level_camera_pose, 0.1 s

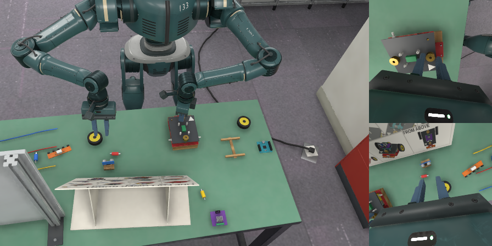R -203 1037 639, 2 95 -32, -100 -1 -7, 28. L 96 1111 783, 0 100 1, 19 0 98, 27. Base. Camera 1194, 8 83 56, 100 -9 0
R449759410502595468400499493028 L524778446500600501519500598027 B500500500

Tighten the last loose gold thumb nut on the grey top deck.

L524778446500600500467500594027
